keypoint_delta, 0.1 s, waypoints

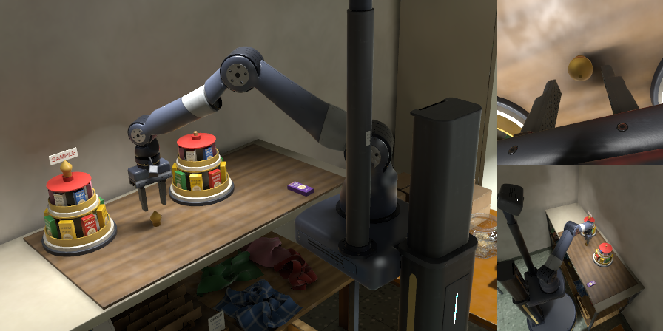R -321 809 1531, 0 100 -1, -81 -1 -58, 48. Base. Camera 890, -3 42 91, 100 6 0

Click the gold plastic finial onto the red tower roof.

R499528501499500501500500500 B500501500
